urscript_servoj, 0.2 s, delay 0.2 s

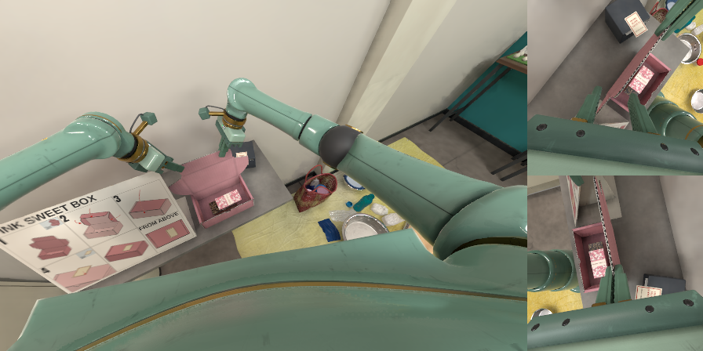R joints 61 1 -60 55 103 -97 -35, 491 76 1061, -13 43 -89, 95 31 1, 2. L joints 58 55 -69 112 89 -78 -151, 446 220 1087, 28 -31 -91, -73 -68 0, 43. Torso joints 505. Base. Head -10 58. Camera 81 7 1530, 53 -10 -84, -17 -98 1
servoj([1.0722, 0.0100, -1.0514, 0.9671, 1.7946, -1.6856, -0.6044]) # right
rq_move(250) # right
servoj([1.0181, 0.9671, -1.2117, 1.9610, 1.5612, -1.3657, -2.6332]) # left
rq_move(155) # left
set_torso([0.505])
set_base([0.000, 0.000, 0.0000])
set_head([-0.1745, 1.0114])

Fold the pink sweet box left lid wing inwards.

servoj([1.0684, 0.0783, -1.0259, 0.9837, 1.8278, -1.7176, -0.6441]) # right
rq_move(255) # right
servoj([1.0051, 0.9408, -1.2199, 1.9345, 1.5408, -1.3565, -2.6365]) # left
set_base([0.000, 0.000, -0.0001])
set_head([-0.1729, 1.0112])
